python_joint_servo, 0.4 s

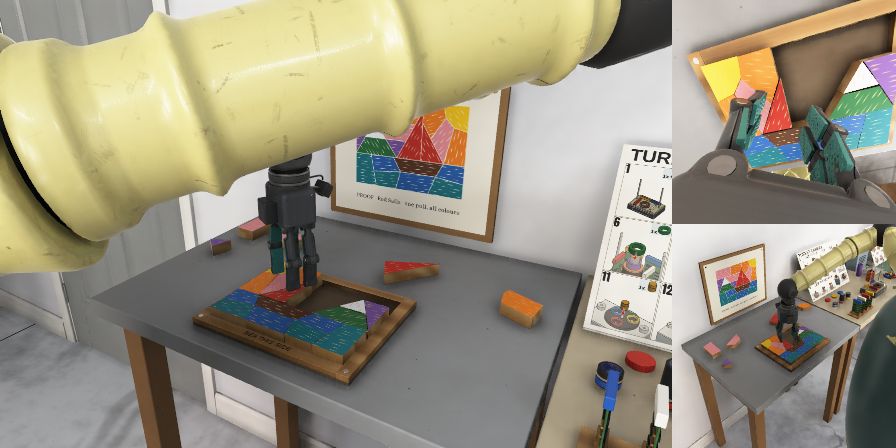R joints 113 47 56 122 -85 -68 -77, 612 -173 73, 0 0 -100, -55 -83 0, 55. Torso joints 654. Base. Camera 0 -597 455, 81 45 -38, 48 -87 -1
arm.servo_j([1.970, 0.819, 0.985, 2.137, -1.483, -1.189, -1.336])
arm.gripper.move(0.055)
torso.move(0.654)
base.move(0.000, 0.000, 0.000)

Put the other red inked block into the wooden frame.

arm.servo_j([1.957, 0.831, 0.999, 1.924, -1.411, -1.225, -1.496])
arm.gripper.move(0.064)
